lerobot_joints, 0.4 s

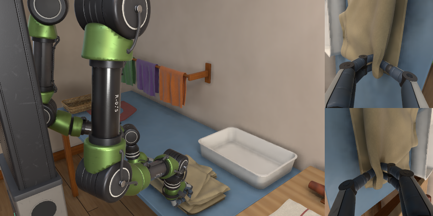R joints -20 -18 91 8 -71 9, 388 -98 60, 63 20 -75, 77 4 64, 4, tips 0 -13 144, 12 8 147, -12 8 146. L joints -22 -19 92 8 -70 15, 380 99 59, 64 -15 -75, -77 -3 -64, 5, tips 0 8 142, 12 -15 146, -12 -14 146. Torso joints 837. Base. Camera -213 -790 811, 54 75 -38, 80 -60 -3
{"right_j1.pos": -20.1, "right_j2.pos": -18.0, "right_j3.pos": 90.8, "right_j4.pos": 7.7, "right_j5.pos": -71.1, "right_j6.pos": 8.8, "right_grip.pos": 3, "right_thumb_x.pos": 0.0, "right_thumb_y.pos": -12.7, "right_thumb_z.pos": 143.6, "right_index_x.pos": 11.5, "right_index_y.pos": 8.4, "right_index_z.pos": 146.6, "right_middle_x.pos": -11.5, "right_middle_y.pos": 7.7, "right_middle_z.pos": 145.6, "left_j1.pos": -22.1, "left_j2.pos": -19.3, "left_j3.pos": 91.7, "left_j4.pos": 7.9, "left_j5.pos": -69.6, "left_j6.pos": 15.5, "left_grip.pos": 4, "left_thumb_x.pos": 0.0, "left_thumb_y.pos": 7.9, "left_thumb_z.pos": 142.1, "left_index_x.pos": 11.5, "left_index_y.pos": -14.8, "left_index_z.pos": 146.4, "left_middle_x.pos": -11.5, "left_middle_y.pos": -14.1, "left_middle_z.pos": 145.8, "t1.pos": 837.2, "forward.pos": 0.0, "left.pos": 0.0, "turn_left.pos": 0.0}

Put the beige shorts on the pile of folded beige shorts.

{"right_j1.pos": -20.1, "right_j2.pos": -18.2, "right_j3.pos": 91.7, "right_j4.pos": 7.7, "right_j5.pos": -71.8, "right_j6.pos": 8.7, "right_grip.pos": 51, "right_thumb_x.pos": 0.0, "right_thumb_y.pos": -41.6, "right_thumb_z.pos": 145.2, "right_index_x.pos": 11.5, "right_index_y.pos": 39.3, "right_index_z.pos": 146.2, "right_middle_x.pos": -11.5, "right_middle_y.pos": 39.2, "right_middle_z.pos": 146.1, "left_j1.pos": -22.1, "left_j2.pos": -19.5, "left_j3.pos": 92.6, "left_j4.pos": 7.9, "left_j5.pos": -70.4, "left_j6.pos": 15.6, "left_grip.pos": 52, "left_thumb_x.pos": 0.0, "left_thumb_y.pos": 43.3, "left_thumb_z.pos": 144.9, "left_index_x.pos": 11.5, "left_index_y.pos": -38.8, "left_index_z.pos": 146.0, "left_middle_x.pos": -11.5, "left_middle_y.pos": -39.4, "left_middle_z.pos": 146.3, "t1.pos": 837.1, "forward.pos": 0.0, "left.pos": 0.2, "turn_left.pos": 0.0}
